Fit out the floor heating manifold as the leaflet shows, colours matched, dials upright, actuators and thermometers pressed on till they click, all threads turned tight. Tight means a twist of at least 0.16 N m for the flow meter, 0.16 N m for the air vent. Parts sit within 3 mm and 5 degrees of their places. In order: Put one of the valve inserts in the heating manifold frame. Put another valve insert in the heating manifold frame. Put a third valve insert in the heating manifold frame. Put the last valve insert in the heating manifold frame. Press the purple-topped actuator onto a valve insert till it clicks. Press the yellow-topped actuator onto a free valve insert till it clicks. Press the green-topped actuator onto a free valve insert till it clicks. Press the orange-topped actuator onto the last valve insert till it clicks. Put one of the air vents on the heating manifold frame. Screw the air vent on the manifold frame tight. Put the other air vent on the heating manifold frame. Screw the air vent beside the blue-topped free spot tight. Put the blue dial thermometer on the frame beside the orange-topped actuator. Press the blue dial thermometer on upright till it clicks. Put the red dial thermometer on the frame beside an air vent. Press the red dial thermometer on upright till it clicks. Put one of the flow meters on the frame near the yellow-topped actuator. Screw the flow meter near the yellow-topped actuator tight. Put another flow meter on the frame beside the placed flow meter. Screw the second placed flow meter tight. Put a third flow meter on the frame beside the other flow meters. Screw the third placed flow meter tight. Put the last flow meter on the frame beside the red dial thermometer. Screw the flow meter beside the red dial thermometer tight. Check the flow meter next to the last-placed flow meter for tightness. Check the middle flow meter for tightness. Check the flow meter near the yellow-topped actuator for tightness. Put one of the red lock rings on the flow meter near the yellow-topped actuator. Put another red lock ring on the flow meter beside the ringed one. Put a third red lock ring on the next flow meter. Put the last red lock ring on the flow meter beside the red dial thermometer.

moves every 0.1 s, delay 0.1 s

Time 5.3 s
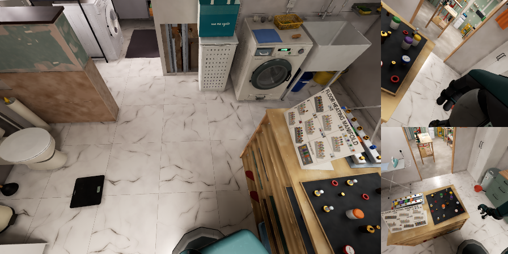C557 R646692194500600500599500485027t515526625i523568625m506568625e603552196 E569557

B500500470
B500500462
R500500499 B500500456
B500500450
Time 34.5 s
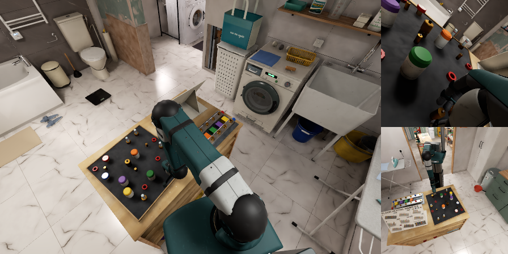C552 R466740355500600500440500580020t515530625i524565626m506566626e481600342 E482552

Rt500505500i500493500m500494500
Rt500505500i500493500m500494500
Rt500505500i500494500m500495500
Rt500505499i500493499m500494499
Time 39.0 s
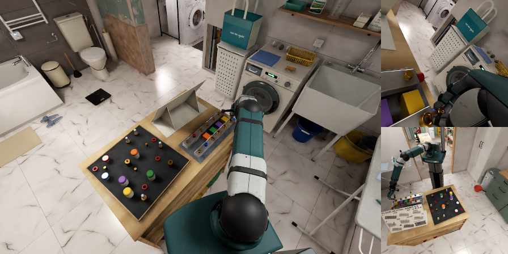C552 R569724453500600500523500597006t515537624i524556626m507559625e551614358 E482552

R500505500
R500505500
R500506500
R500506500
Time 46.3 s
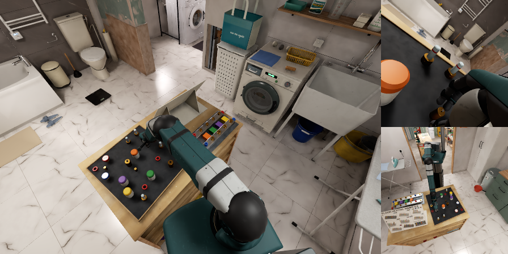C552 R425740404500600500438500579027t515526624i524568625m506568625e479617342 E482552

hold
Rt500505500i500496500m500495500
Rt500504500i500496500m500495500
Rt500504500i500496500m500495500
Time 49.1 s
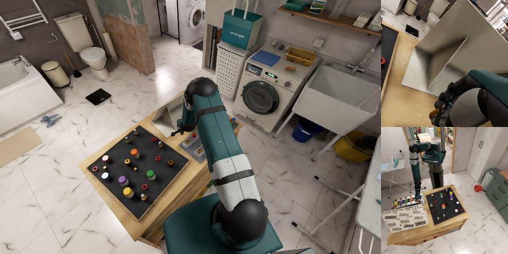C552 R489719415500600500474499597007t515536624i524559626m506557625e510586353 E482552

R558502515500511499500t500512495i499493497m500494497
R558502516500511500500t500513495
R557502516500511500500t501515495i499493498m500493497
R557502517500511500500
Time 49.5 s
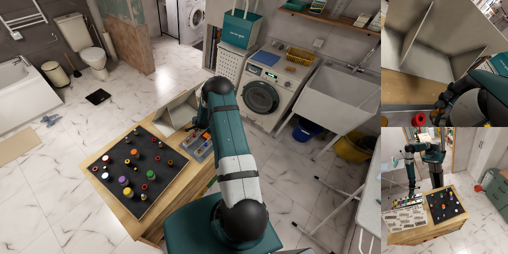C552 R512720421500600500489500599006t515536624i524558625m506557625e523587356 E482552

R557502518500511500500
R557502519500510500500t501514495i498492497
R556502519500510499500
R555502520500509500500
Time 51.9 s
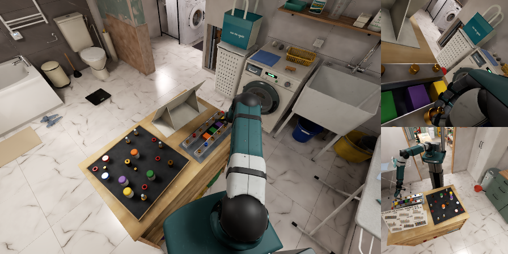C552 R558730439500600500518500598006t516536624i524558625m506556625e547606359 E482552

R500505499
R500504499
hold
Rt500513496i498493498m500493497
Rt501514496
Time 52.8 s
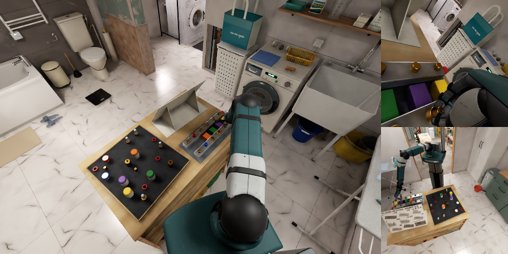C552 R558731439500600500518500598007t516535625i524559625m506557625e547607359 E482552

Rt500495500i500506500m500505500
Rt500493499i500509500m500509500
R500501500m500510500
Rt500497500i500502500m500510501
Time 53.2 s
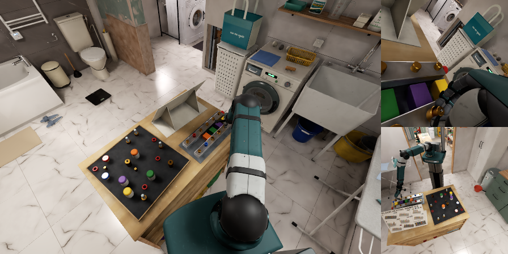C552 R558731439500600500518500598021t516529624i524567625m506563624e547607359 E482552

R500498500m500508501
R499488500m500500501
R497477499500500500500m500497500
R485476492500498500500m500496500
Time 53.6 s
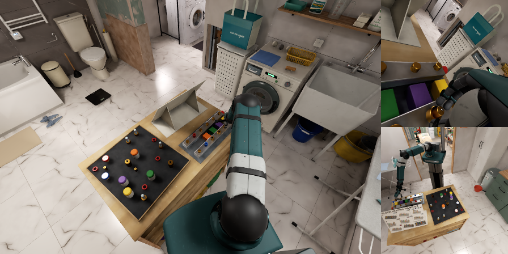C552 R558728439500600500518500598025t515528624i524566625m506569625e547603358 E482552

R471482485500496500500
R459490479500493500500
R454496475500492500500
R451500473499492500500
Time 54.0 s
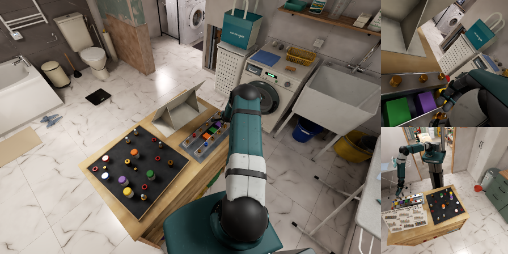C552 R546721432500600501511499599023t515528624i524566625m506566625e540593357 E482552

R450502473499491500500
R449503474500491500500
R449504474500491500500
R449504474499490500500
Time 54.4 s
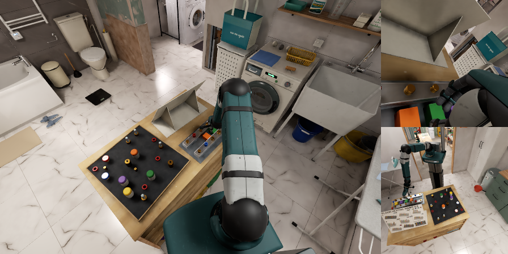C552 R526722421500600501498499600023t515528624i524566625m506566625e529589356 E482552

R448504474499490500500
R449503474500490500500
R449503474500489500500
R449503473500489500500
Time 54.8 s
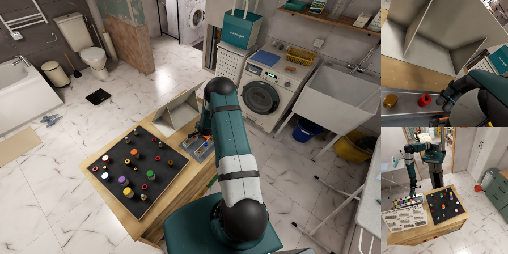C552 R504724409501600501481499598023t515528624i524566625m506566625e517587355 E482552

R448504473499489501500
R448504473500489501500
R449504473500488500500
R449503473500488500500
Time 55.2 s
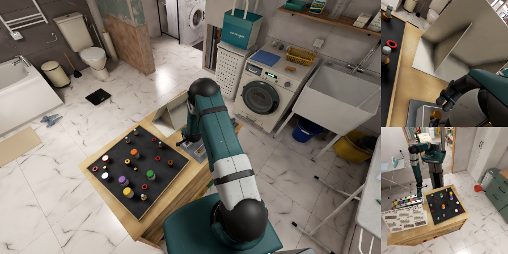C552 R486725399500600501468499595023t515528624i524566625m506566625e504587351 E482552

R449503473499488500500
R449503473500488500500
R448503473500488500500
R448503473500488501500
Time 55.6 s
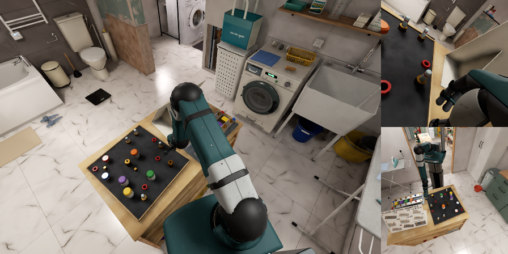C552 R466726388500600500452500588023t515528624i524566625m506566625e491588346 E482552

R449504472500488500500
R449504471500488500500
R449503472500488500500
R449503473500489500500
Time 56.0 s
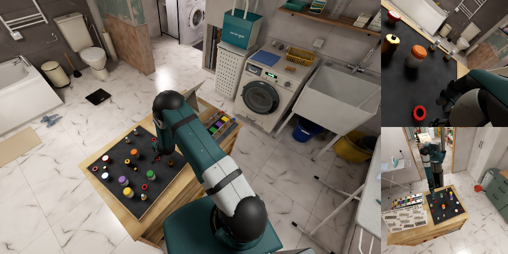C552 R444728375500600500435500576023t515528624i524566625m506566625e480590338 E482552

R450504472500489500500
R450505472500489500500
R452506473500490501500
R460507478500492501500
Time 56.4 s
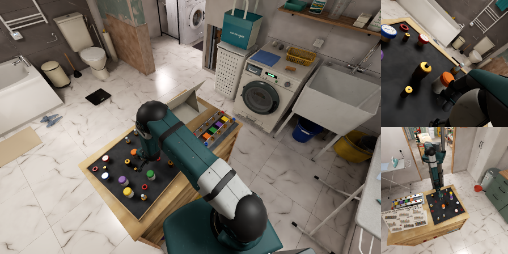C552 R426730366501600500425500567023t515528624i524566625m506566625e469594330 E482552

R472508483500494500500
R484505491
R494502496
hold
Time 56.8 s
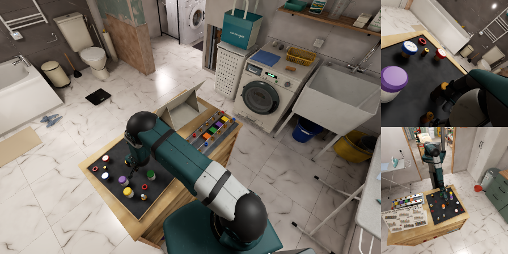C552 R416732360500600500421500561023t515528624i524566625m506566625e466597326 E482552

hold
R500508499t500498500i499502500m500502500
R501516499
R501519500
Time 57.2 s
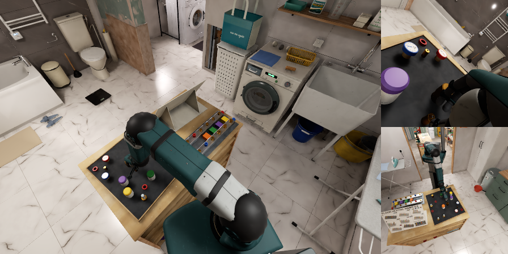C552 R416735360500600500421500561024t515527624i524567625m506567625e465600327 E482552

R500516500
R500510500
hold
hold
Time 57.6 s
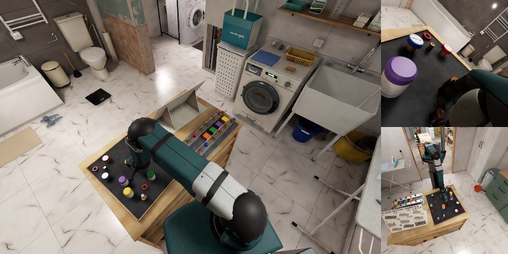C552 R416740360500600500421500561027t515526624i523568625m506568625e465604327 E482552

R500501500500500500500
Rt500505500i500497500m500495500
hold
Rt500505500i500497500m500495500
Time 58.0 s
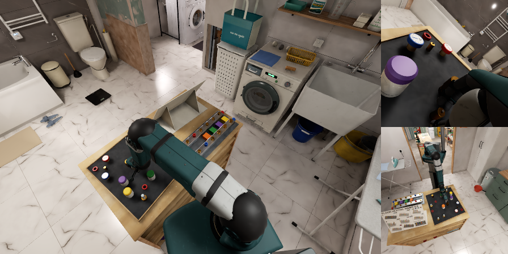C552 R416740360500600500421500561023t515528624i523567625m506566625e465605327 E482552

Rt500504500i500497500m500495500
Rt500504500i500497500m500495500
Rt500504500i500497500m500495500
Rt500504500i500497500m500495500
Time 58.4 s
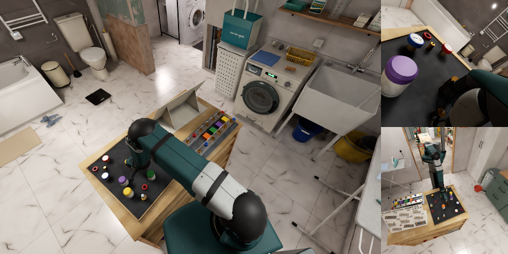C552 R416740360500600500421500561013t516533624i523563625m506560625e465605327 E482552

Rt499500500i500497501m500499500
Ri500497501
Ri500496500m500501499
Ri500494500
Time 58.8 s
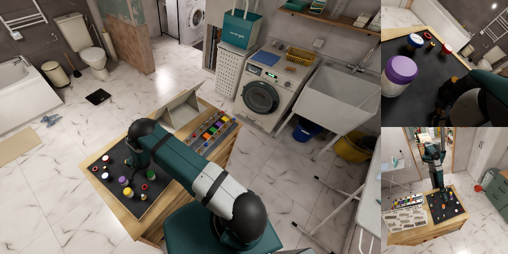C552 R416740360500600500421500561011t515533625i523560626m506559626e465605327 E482552

Ri500493500
Rt501507498i500497499m500497499
Rt502512497i499497498m500495499
R501497500t502514496i499498497m500494498
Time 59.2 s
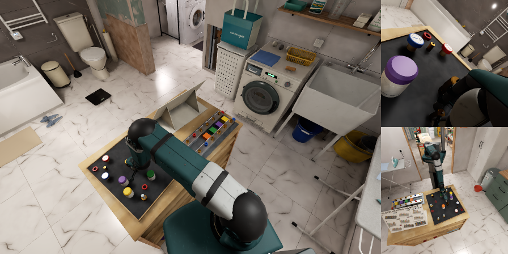C552 R416740360500600500421500561008t515534624i524556626m506558625e465605327 E482552

R504487501t502511497i499496498
R509476504500502500500i499494498m499493497
R522472511500505500500t501510497
R537474518500508500500
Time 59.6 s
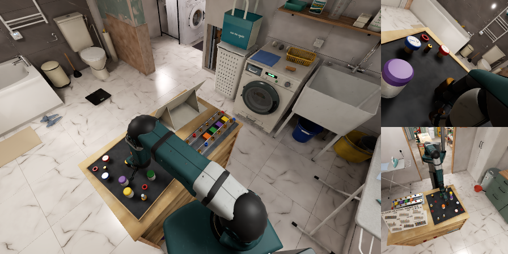C552 R421733362500600500423500564006t516535624i524557625m506558625e468597328 E482552

R546481523500510500500t501512496
R550488525500511500500t501514495i498493497m500493497
R551494526500511500500t501515495i498492497
R552496527500512499500
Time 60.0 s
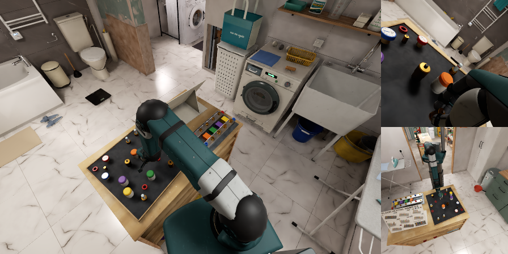C552 R437727370499600500432499573006t516536624i524557625m506557625e477589336 E482552

R553497527500512499500
R554498526500512500500t500512496i499493498m500494497
R553498526500513500500t500514495i498493497m500493496
R553497527500513500500i498492497
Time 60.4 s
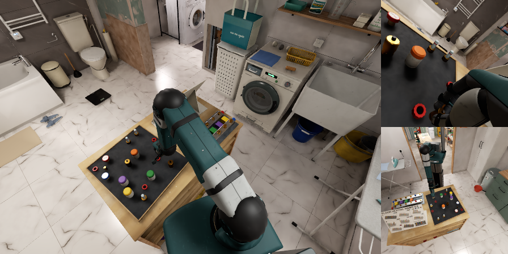C552 R460726382499600500447500585006t515536624i524556625m506558625e489587344 E482552

R553497527500513499500
R553497526500512499500t501513496i499493498m499493497
R553497526500512499500t501514495i498493497m499492497
R553497526500513500500
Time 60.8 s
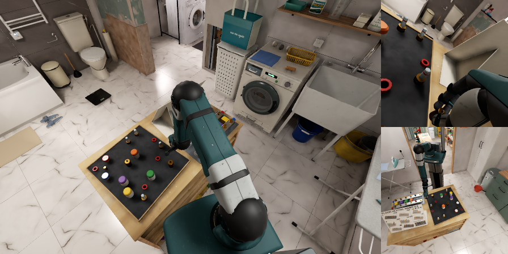C552 R478725391500600500461500592006t515536624i524556625m506558625e502586350 E482552

R554497526500513500500t501512496m500493497
R554497526501512500500t501514496m500493497
R553497526501512499500t501512496i499493498
R554498525500512499500t501514496
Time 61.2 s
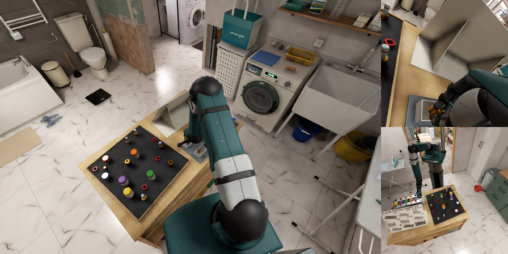C552 R499724402500600500479499598006t515536624i523557625m506557625e516586354 E482552

R553498526500511500500t501515495m500492497
R553497525500511500500
R553497525500511500500i498492497m500492496
R554498525500510500500t501514495
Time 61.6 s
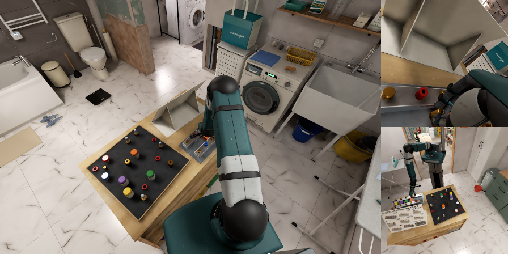C552 R520723413500600500495500600006t515536624i524557625m506558625e529587356 E482552

R553499525500510499500
R551500524501509500500
R542502519501507500500
R531504514500505500500
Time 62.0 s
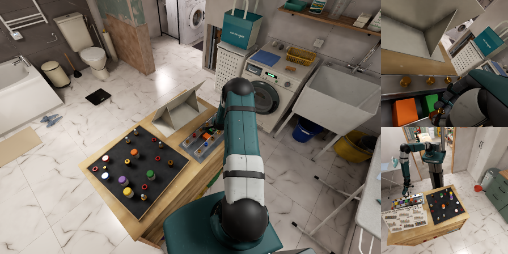C552 R542723424500600500510500600006t515536624i524556625m507558625e539591357 E482552

R517503507500503500500
R507502502t500510497i499495498m499494497
R502500500
hold
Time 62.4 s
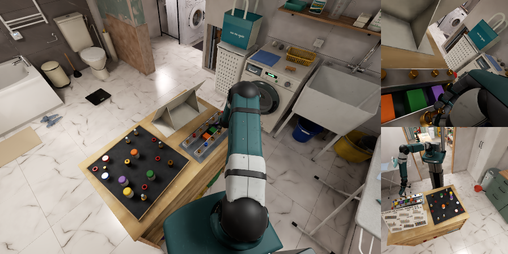C552 R546724426500600500512500599006t515536624i524557625m506558625e542593357 E482552

hold
R501501501
R501503501
R501505500
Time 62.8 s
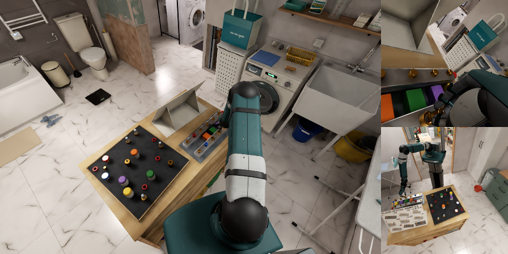C552 R547724427500600500512500599006t515536624i524556625m506557625e542593357 E482552

R500505500
R500505500
R500506500
R500506500
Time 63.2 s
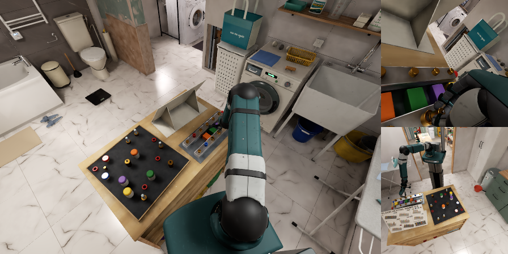C552 R547727427500600500512500599006t515536624i524556625m506557625e542596358 E482552

R499506500
R499506500
R499506500
R500505500
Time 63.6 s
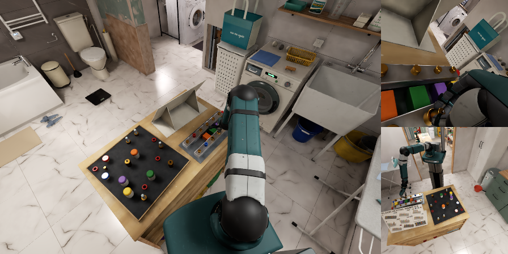C552 R546729427500600500512500599006t515536624i524556625m506557625e542598358 E482552

R499505500
R500504499
hold
R500501499
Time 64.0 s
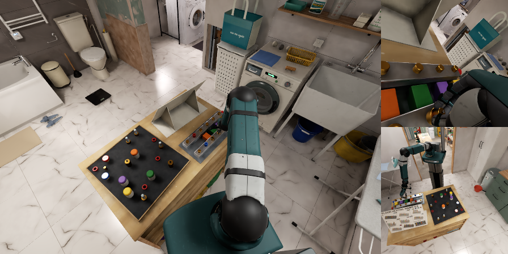C552 R546731427500600500512500599006t515536624i524556625m506557625e542599359 E482552

hold
Rt500509497
Rt500504499i499498500m500497499
Rt500499500i500501500m500501500
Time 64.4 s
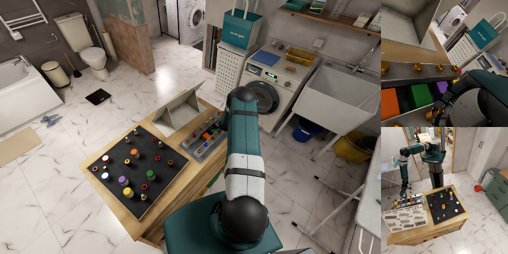C552 R546731427500600500512500599006t515535624i524556625m506557625e542599359 E482552

Rt500498500i500503500m500503500
Rt500496500i500505500m500505500
Rt500491500i501511500m500510500
Ri500513500m500511500
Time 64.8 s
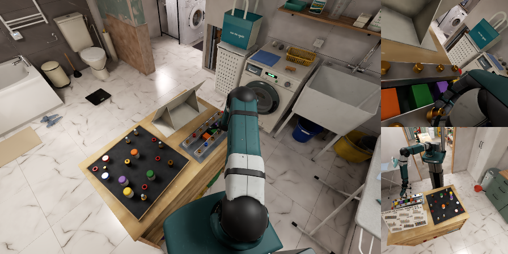C552 R546731426500600500512500599015t515531625i524560625m506563625e542599359 E482552

Rt500495500i500512500
Ri499503500m500502500
Ri500499500m500498500
hold
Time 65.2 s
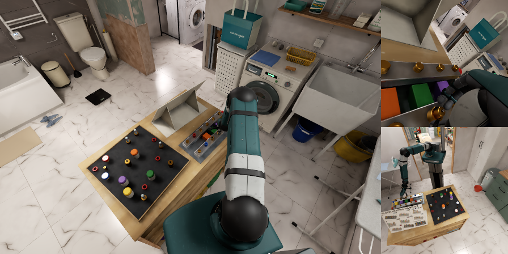C552 R546731426500600500512500599029t515526625i524570625m506569625e542599359 E482552

R499491500i500498500
R498479500500499500500
R487475496500497500500
R472480490500495500500
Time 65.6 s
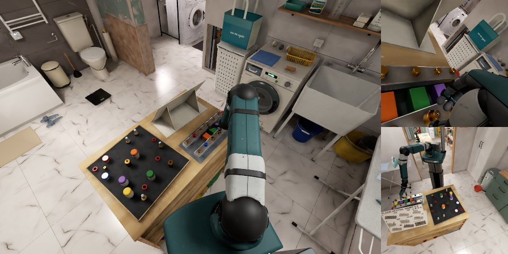C552 R544724426500600500511500599027t515526625i524568625m506568625e540593357 E482552

R458488485500492500500
R450494483500490500500
R446498482500490500500
R445500481500489500500
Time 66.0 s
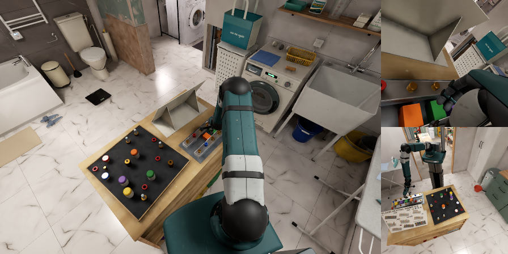C552 R523721418500600501496499600027t515526625i524568625m506568625e531587356 E482552

R445501481500489500500
R444502481499489500500
R444503481499489500500
R444502481500489500500
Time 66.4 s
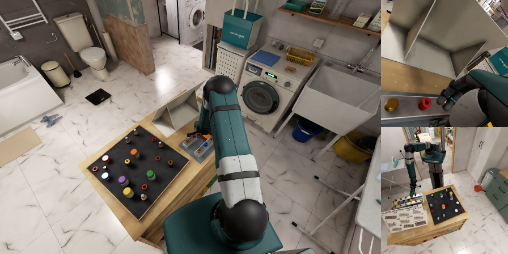C552 R501722410500600500480500598027t515526625i524568625m506568625e518586354 E482552

R444502481500488500500
R444502481500488500500
R445502481500489501500
R444502480500489501500
